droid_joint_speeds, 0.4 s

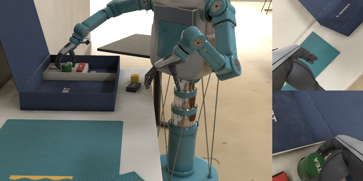R joints -2 78 -15 96 53 -36 34, 438 -520 68, 0 0 -100, 98 -18 0, 67, tips 15 5 124, 21 87 126, 4 88 126. L joints 36 34 3 99 60 -99 -32, 500 330 203, 0 0 -100, -71 71 0, 96, tips 15 12 123, 21 -106 124, 4 -106 125. Torso joints 343. Base. Camera 1482 1322 690, -61 -72 -34, -77 64 2

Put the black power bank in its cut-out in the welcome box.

[-0.06, 0.12, 0.05, 0.07, 0.06, 0.01, 0.06, 0.28, 0.000, 0.000, 0.000, 0.000, 0.000, 0.000, 0.000, 0.000, 0.000, 0.04, -0.04, -0.09, 0.02, 0.05, -0.03, -0.05, 0.00, 0.000, 0.000, 0.000, 0.000, 0.000, 0.000, 0.000, 0.000, 0.000, 0.000, 0.000, 0.000, 0.000]
